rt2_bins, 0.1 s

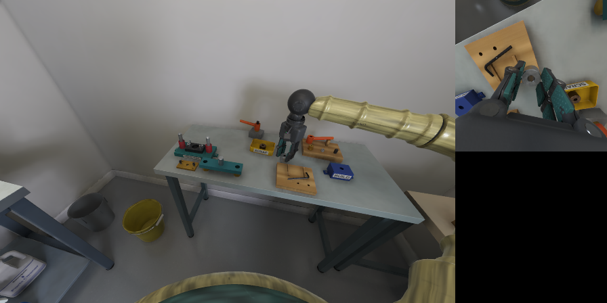R 627 -317 962, 0 0 -100, 85 53 0, 33. Camera 136 -10 1385, 78 -8 -62, -10 -99 0

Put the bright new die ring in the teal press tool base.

0 128 128 136 129 123 124 202
